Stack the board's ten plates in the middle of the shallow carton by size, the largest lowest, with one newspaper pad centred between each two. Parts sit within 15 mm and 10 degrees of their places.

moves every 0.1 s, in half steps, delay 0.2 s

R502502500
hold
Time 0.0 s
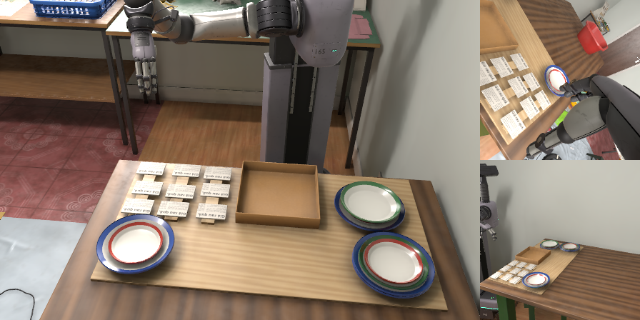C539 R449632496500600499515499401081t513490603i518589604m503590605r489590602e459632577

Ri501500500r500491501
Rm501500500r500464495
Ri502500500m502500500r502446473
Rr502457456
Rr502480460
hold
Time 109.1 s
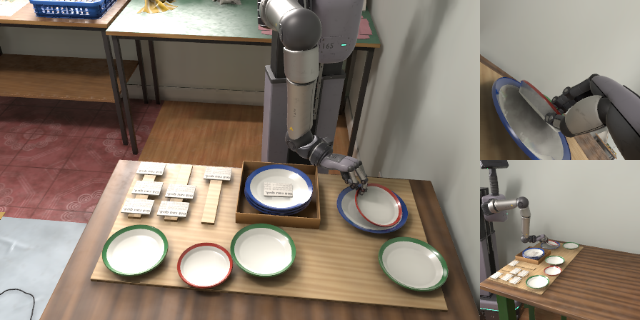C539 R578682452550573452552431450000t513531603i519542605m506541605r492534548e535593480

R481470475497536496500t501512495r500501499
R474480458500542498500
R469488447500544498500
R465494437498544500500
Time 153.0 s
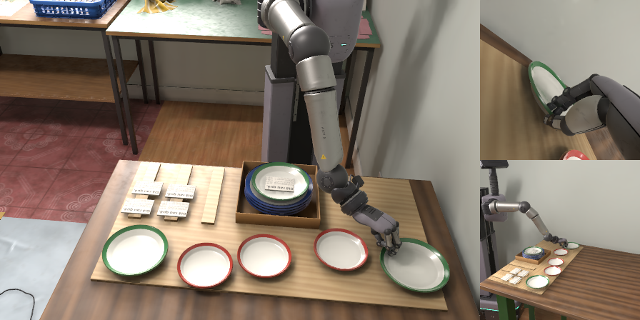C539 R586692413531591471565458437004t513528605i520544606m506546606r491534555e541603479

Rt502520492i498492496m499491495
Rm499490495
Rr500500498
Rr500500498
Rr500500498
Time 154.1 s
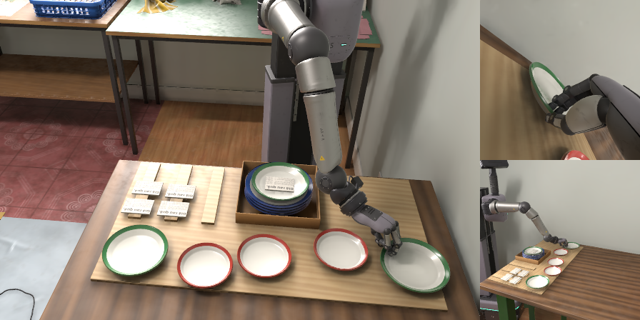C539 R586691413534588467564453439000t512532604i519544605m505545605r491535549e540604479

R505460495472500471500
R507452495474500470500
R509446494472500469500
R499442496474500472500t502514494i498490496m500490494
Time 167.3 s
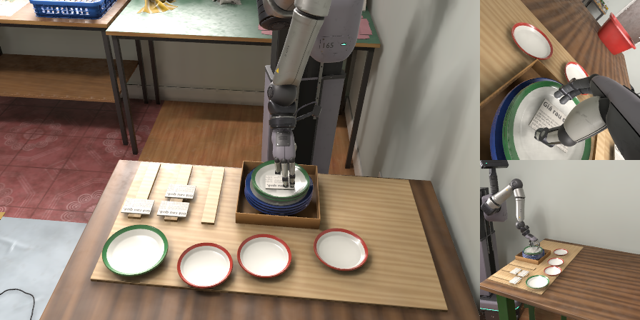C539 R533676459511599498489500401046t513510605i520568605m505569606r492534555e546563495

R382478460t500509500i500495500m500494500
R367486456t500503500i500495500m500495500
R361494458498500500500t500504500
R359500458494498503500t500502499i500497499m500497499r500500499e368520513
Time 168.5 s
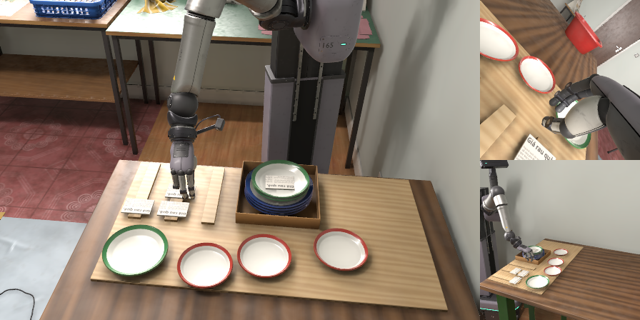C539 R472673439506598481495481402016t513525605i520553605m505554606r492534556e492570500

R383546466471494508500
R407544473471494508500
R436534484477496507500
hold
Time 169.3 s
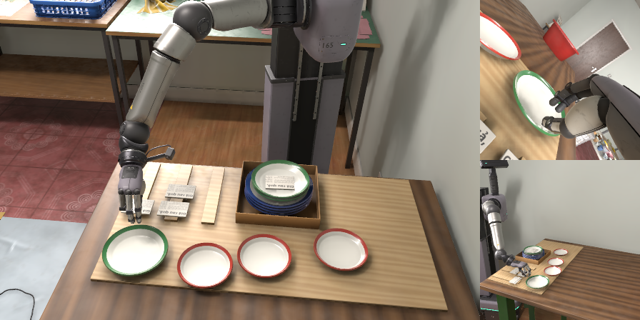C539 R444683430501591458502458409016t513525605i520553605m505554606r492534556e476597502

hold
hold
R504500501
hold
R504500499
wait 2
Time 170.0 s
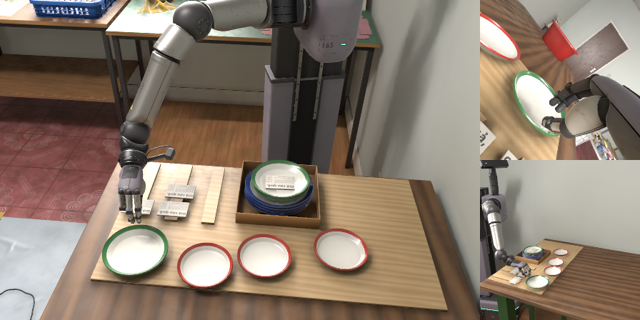C539 R444683430501591458502458409016t513525605i520553605m505554606r492534556e476597502

R503522506
R503542507
R503552506
R502546500
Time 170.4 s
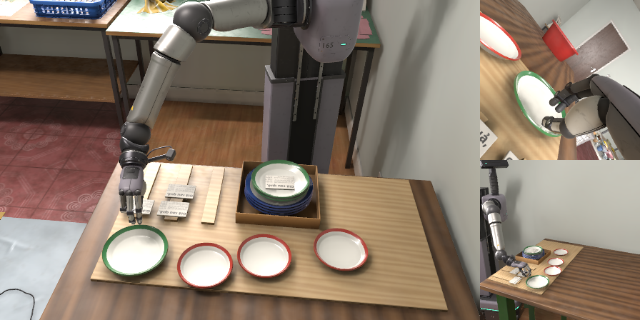C539 R445684430501591458502458409016t513525605i520553605m505554606r492534556e476598502

R502532491
R504520487t499505500i500495500m500495500
R503510483m500494500
R501506485t500506500i500494500m500494500
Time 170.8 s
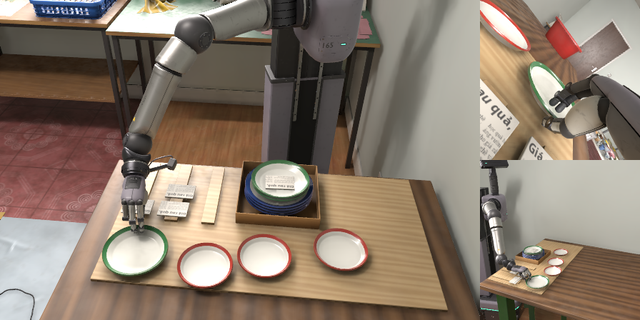C539 R445691430501591458502458409016t513525605i520553605m505554606r492534556e476605501

R502504489t500505500i500494500m500494500
Rt500499500i500494500m500494500
Rt500501499i500497499m500498499
Rt501510497i499497498m500496497r500500499
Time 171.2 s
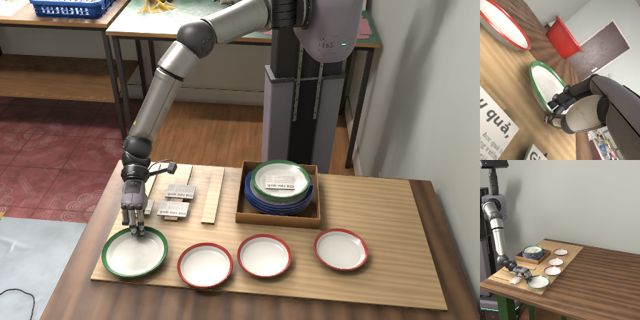C539 R445692428501591458502458409004t513530605i520546606m505547606r492534556e478607500

Rt502518493i498495497m499494495r500500497
Rt503521491i498493496m499491495
Rt502519492
Rr500500498
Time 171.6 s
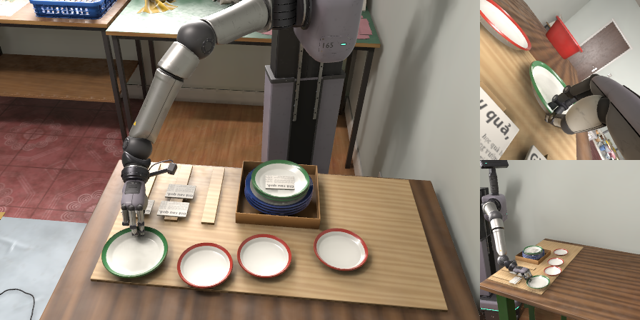C539 R445692427501591458502458409001t512532604i519545605m505547605r492534554e478607500

Rm499490495r500500498
Rr500500498
hold
Rr500500498
R500498500494500499500
R502492502478500500500
R502484502463500499500i499493498m501489495r500501498
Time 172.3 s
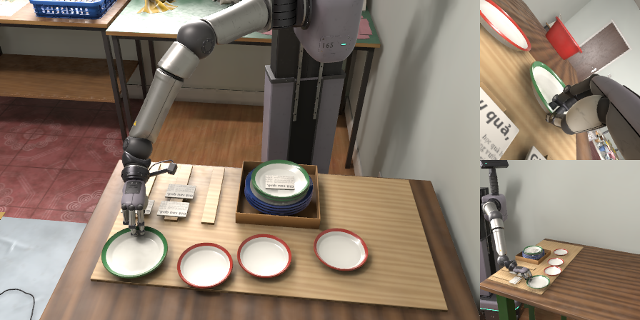C539 R445692427501590457502457410001t512532604i519544604m504547605r492534551e478608500

R500476502455500499500
R500466498451500499500
R501460496449500500500
R501452494453500499500t502516493i498492496r500501499
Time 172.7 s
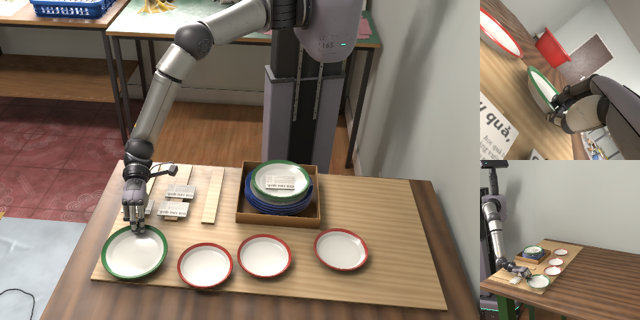C539 R445689427501582443502443418000t513534603i520545605m506545605r492535548e475610502

R501446494459500500500
R511444502469494498500
R525446513482480499500t502514494m498489493
R548448529492468500500e476454525
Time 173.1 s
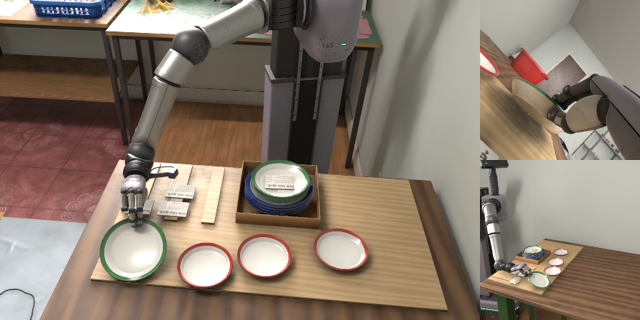C539 R445681425502564423502423436000t513536603i520545605m507546606r492536547e474614505

R572446543498460500500
R592446555500458498500
R604448563500456498500
R611454566500456498500
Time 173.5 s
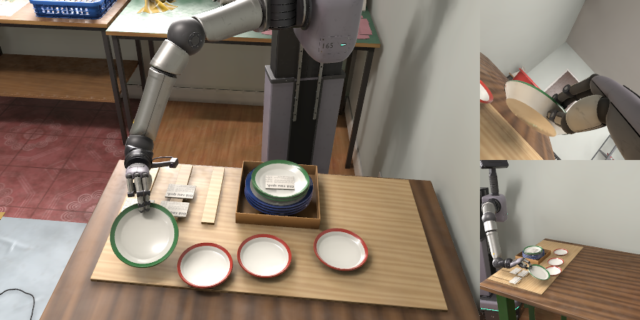C539 R451672429513558419510418443000t513536603i521545605m508546606r492536547e471607508

R613460566500456500500t502513495m497488493
R613466568500456500500
R613472568500456500500
R615478567500460500500
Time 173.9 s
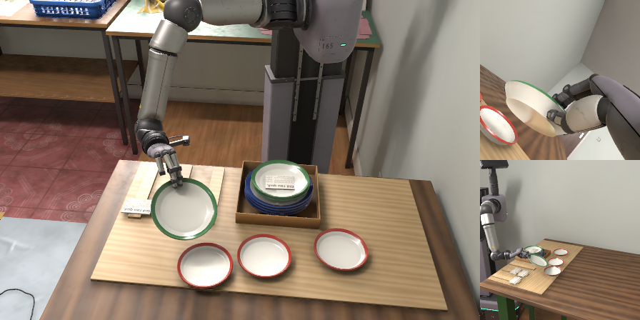C539 R469664439532557425523418447000t513536603i521545605m508546606r492536547e470594511

R617482569500468500500
R619486569500478500500
R620488571e516462499
R620494573t502513495m496487492
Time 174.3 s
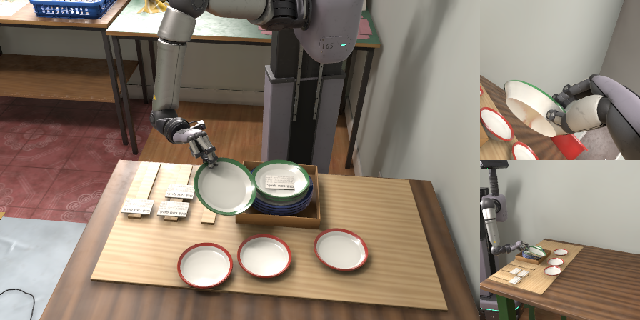C539 R489660451548558434534418453000t513535603i521545605m508546606r492536547e474586508

R620498573
R611502566
R592508554
R564508538
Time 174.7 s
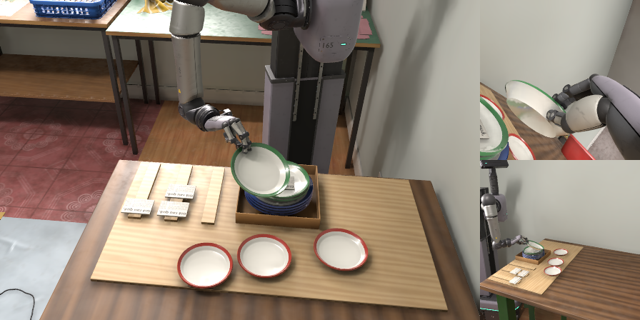C539 R508658462551557436536418455000t513535603i521545605m507546606r492536547e477580508

R537508521
hold
hold
hold
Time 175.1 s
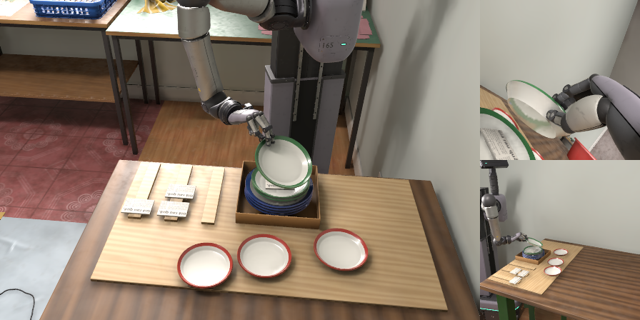C539 R521659469551558436536418455000t513535603i521545605m506546606r492536547e477581508

hold
R502514500
R502526498
R502538498498500498500
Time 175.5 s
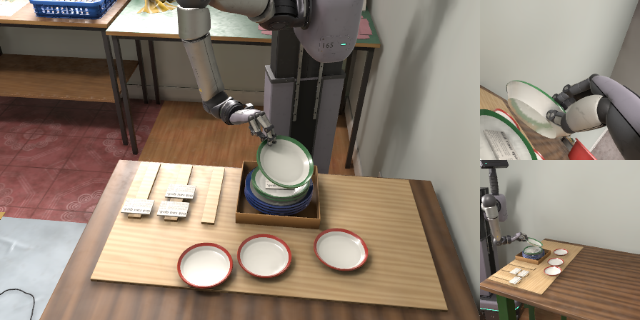C539 R521659470551558436536418455000t513535603i521545605m506546606r492536547e477581507

R500542500500500500500
R499544504510500508500
R497542507522500518500
R499534506531500525500
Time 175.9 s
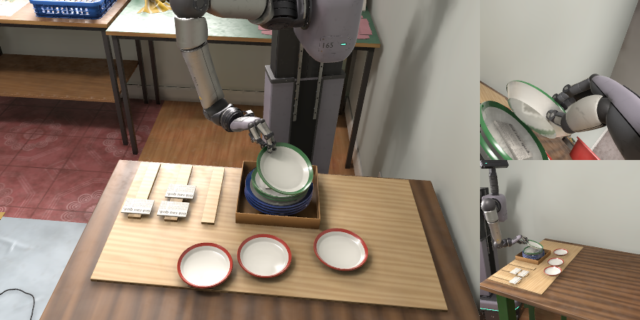C539 R521665469551558436536418455000t513535603i521545605m506546606r492536547e474587507

R499528504534500528500
R499522504534500528500
R498522502536500530500t502510496i498494498m498491495
R498518502536500530500t501504499i499498500m499497499e554444483
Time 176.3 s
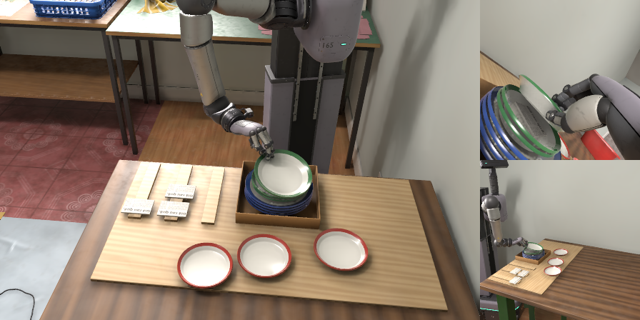C539 R520671471543574448546432443000t514534604i520545605m506545605r492536547e478584504

R500514500534500528500t500500499i500501500m501501500
R500508500524500520500t500499500i501503500m501503500
Rt500499500i501504500m501504500
Rt500498500i501505500m500505500
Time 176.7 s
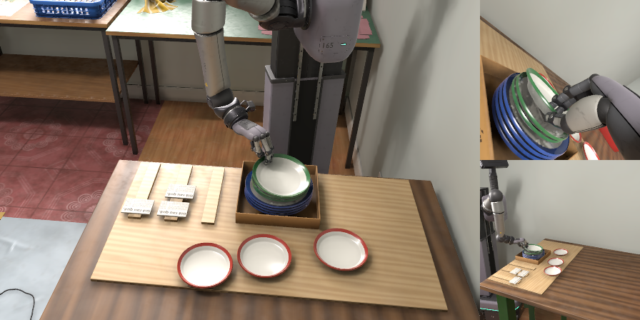C539 R520674471529589464556453431001t513531604i520545605m506546605r492536547e487575501

Rt500494500i500506500m500506500r500499504
Rt500493500
Rt500493500r500499505
Rr500499504
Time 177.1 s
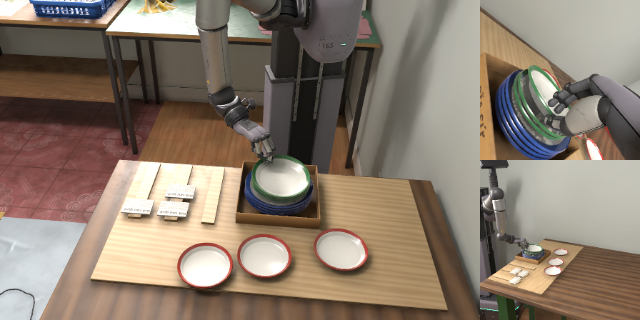C539 R520675471527591467557458430012t513527604i521551605m506552605r492535549e490572500

Ri499501500m499501500r500499504
hold
hold
R496502503t499502499r500500501
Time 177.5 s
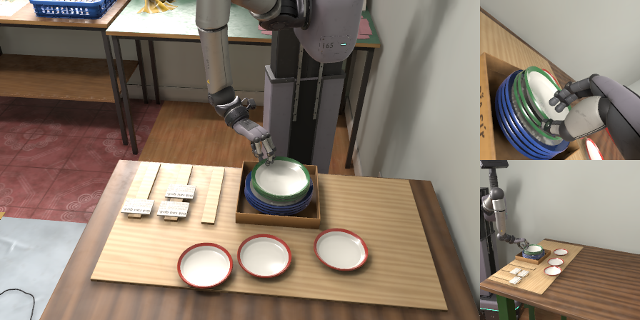C539 R520675471527591467557458430020t513521604i520553605m506554605r492534554e490572500

R493504507t499502499
R488506512t500503500
R485506517t500503500
R487490517
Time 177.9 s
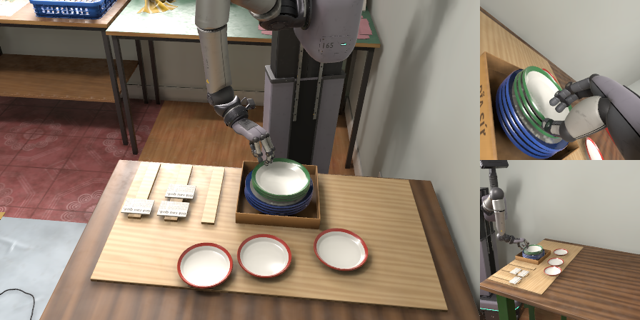C539 R519675472527591467557458430019t512522604i520553605m505554605r492534555e490572500

R488474511500502500500t500495500i500507500m500506500
R477468498500512500500t500486500i500515500m500515500
R457476486500522500500t500479500i500521500m500521500
R428488473500530500500t500484500
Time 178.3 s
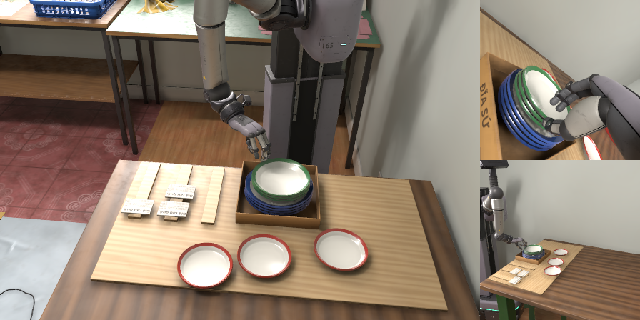C539 R516673474527591467557458429022t512522604i520557605m505557605r492534556e490571502

R403494464500532500500
R390502458500534502500
R386506457500534502500
R385514455507534505500
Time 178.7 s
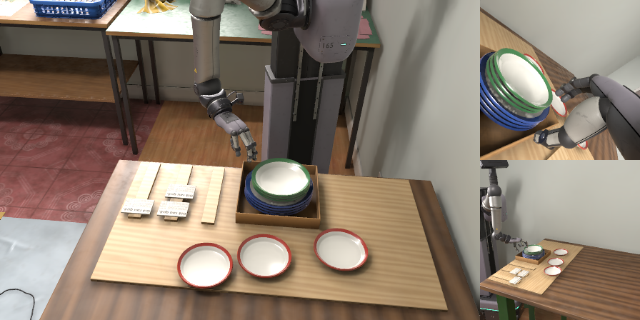C539 R504670470521591463544458421059t512504604i520575605m505575605r492534556e489568504

R385518455514534508500e492512500
R385522453522534508500e498510492
R385526453526534509500e503514485
R387528453530534508500e504522479
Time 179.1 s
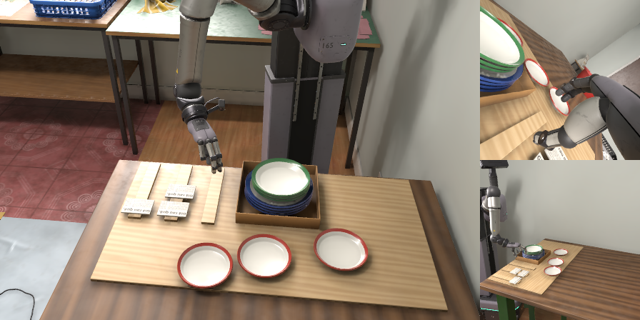C539 R484672462512593465529463412060t512503604i520576605m505576605r492534556e487570505

R387532453530536506500
R389536452531536504500
R391538454531536504500
R407534461531534502500
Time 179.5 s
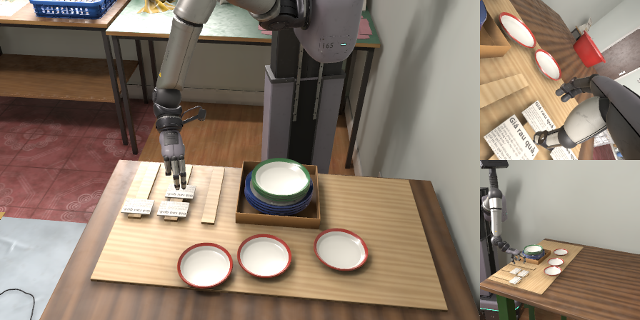C539 R465677455503598480512479403060t512503604i520576605m505576605r492534556e487573502

R429528469529532503500
R457518480521524502500
hold
hold
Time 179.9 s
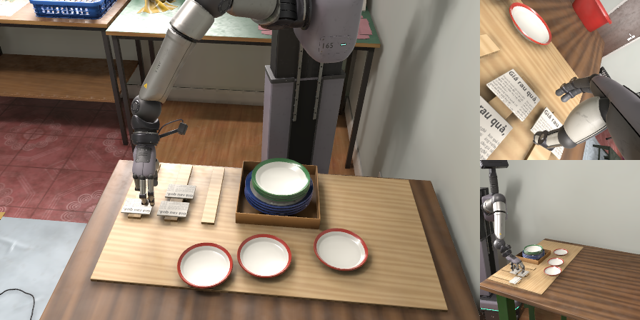C539 R449683449501600497493497400060t512503604i520576605m505576605r492534556e488581497

hold
hold
R502524502
R500546502
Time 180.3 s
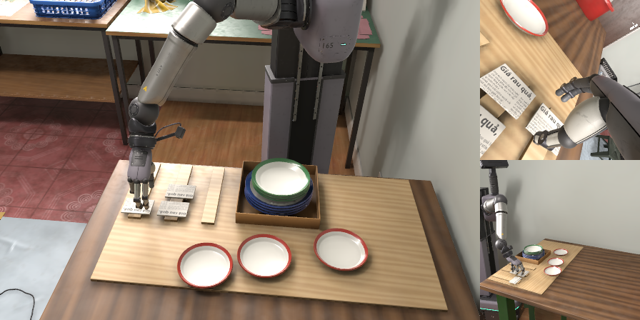C539 R448683448500600500489500401060t512503604i520576605m505576605r492534556e489583495

R498556502
R496550503t500506500i500494500m500496500
R496532501t500507500i500493500m500495500
Rt500507500m500495500
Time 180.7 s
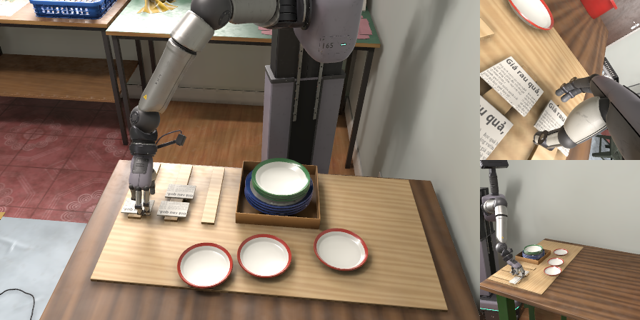C539 R447690448500600500489500401060t512503604i520575605m505576605r492534556e487587494

Rt500505500i500496500m500495500
Rt500501500i500499500m500498500
Rt500504500i500498500m500499500r500500499
Rr500500498
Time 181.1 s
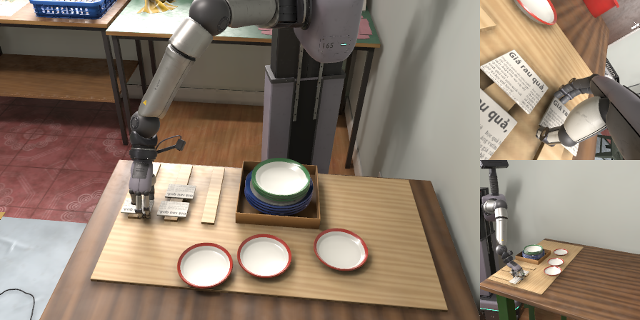C539 R447692448500600500490500401048t512509604i520569605m505570605r492534556e486591494

Ri500498500
Ri500497500r500500498
R502496500t501504500
R502488500r500501498
R500474500
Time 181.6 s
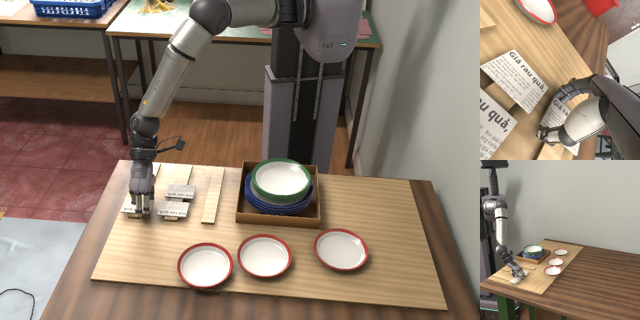C539 R447692448500600500489500401048t512510604i520569605m506571605r492534553e486591494

R502454500
R513442502
R531442504500500498500
R558444507499500496500
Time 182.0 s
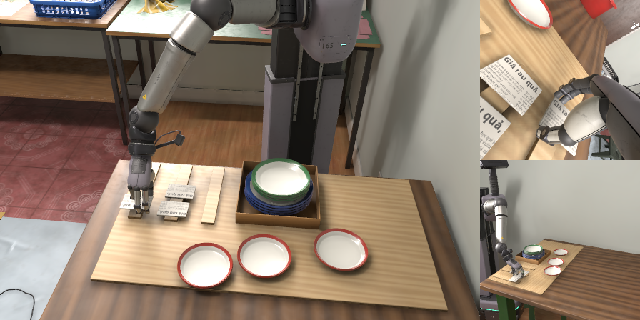C539 R447687448500600500489500401047t513510604i520569605m505571605r492535552e487588494

R585444510499500494500e540420515
R609444514
R623446517499500496500
R630454518501498496500
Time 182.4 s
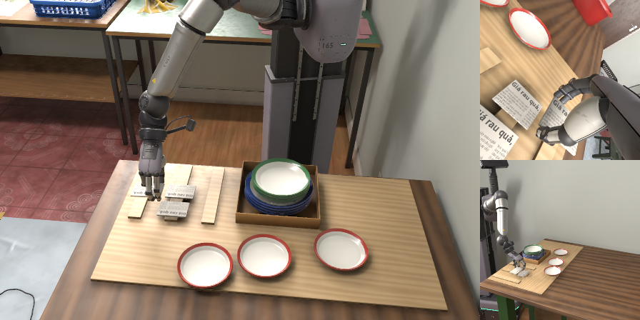C539 R457678449502600499489500401047t513510604i520569605m505571605r492535552e493577496

R632462517501500494500
R634470517
R636474517501500494500
R636480519
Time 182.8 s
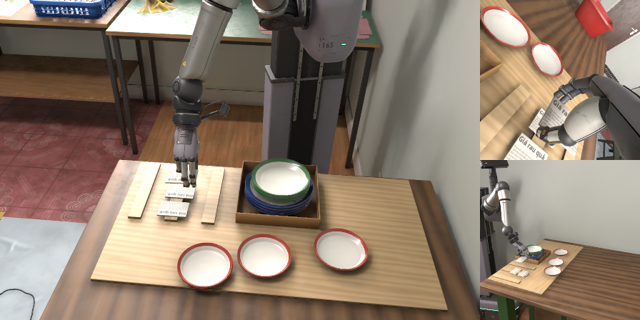C539 R478670452504600499489500401047t513510604i520569605m505571605r492535552e504564498

R638484518499498494500
R638490518
R638494518499500494500e614488512
R638500516501500494500e617496516
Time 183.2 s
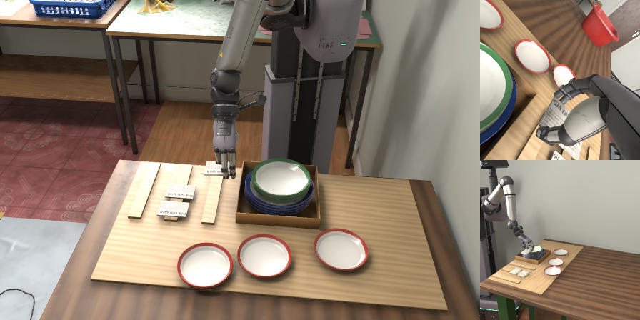C539 R501666455507600499489499401047t513510604i520569605m505571605r492535552e520557499

R638508518501500494500e616502520
R623516517e595508518
R598524514499500496500e563512508
R565522510499500496500
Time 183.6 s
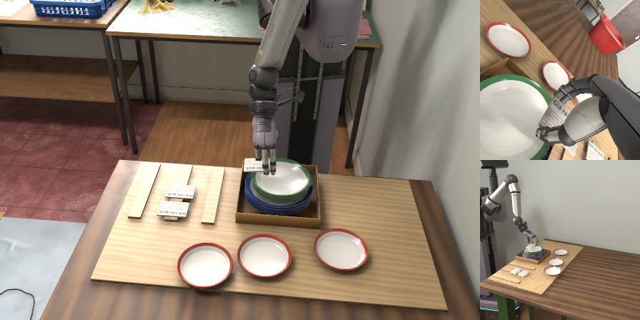C539 R524665457510599499489500401047t513510604i520569605m505571605r492535552e540555501

R534516506
hold
hold
hold
